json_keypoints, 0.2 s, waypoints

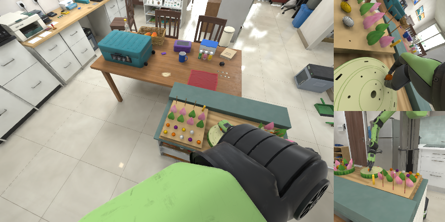R 234 -551 79, -4 -30 -95, 99 -13 0, 9, tips 14 33 124, 14 70 125, 6 45 63, -10 43 56. Base. Head -28 58. Camera 111 -33 896, 47 -25 -85, -47 -88 0
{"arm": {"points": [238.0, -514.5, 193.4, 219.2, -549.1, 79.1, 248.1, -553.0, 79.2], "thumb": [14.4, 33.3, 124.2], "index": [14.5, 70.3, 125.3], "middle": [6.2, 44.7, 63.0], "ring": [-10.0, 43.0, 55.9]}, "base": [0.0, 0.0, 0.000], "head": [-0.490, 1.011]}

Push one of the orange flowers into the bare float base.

{"arm": {"points": [238.9, -514.5, 187.1, 224.3, -549.6, 72.9, 244.1, -552.5, 73.0], "thumb": [15.6, 47.2, 120.1], "index": [16.6, 56.8, 122.2], "middle": [6.2, 44.7, 62.9], "ring": [-10.0, 42.8, 56.1]}}
